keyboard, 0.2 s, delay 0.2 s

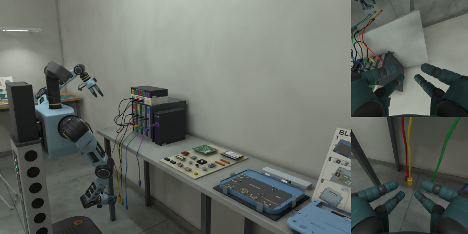R -417 934 1607, 49 38 79, 85 0 -53, 36, tips 19 -26 111, 19 26 111, -19 18 131, -19 -18 131. L -538 309 1905, 50 85 16, -31 0 95, 37, tips 19 27 111, 19 -26 111, -19 -18 131, -19 19 131. Base. Camera 1324, 0 24 97, 100 1 0

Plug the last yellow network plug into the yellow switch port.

R> d8 w14
